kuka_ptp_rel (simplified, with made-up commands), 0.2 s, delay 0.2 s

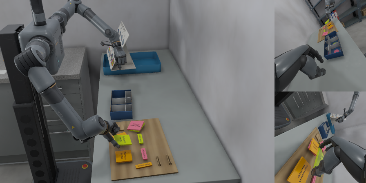R joints 61 103 -122 93 12 49 -2, 423 -465 98, 51 8 -85, -4 100 6, 48, tips 16 2 124, 27 89 125, 6 44 66, -13 41 58. L joints 85 96 -106 126 126 -27 -51, 464 231 172, 4 -8 -100, -38 92 -8, 10, tips 17 -28 124, 25 -65 125, 6 -44 75, -13 -40 67. Torso joints 770. Base. Camera 454 -1511 909, 6 88 -47, 100 -9 -3

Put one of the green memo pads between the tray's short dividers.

R: PTP_REL {A1 1.78, A2 -0.80, A3 1.60, A4 5.68, A5 -6.87, A6 -6.17, A7 11.52}
R: GRIP(33.3)
L: PTP_REL {A1 0.00, A2 0.05, A3 -0.01, A4 0.04, A5 0.00, A6 0.00, A7 -0.02}
L: GRIP(9.9)
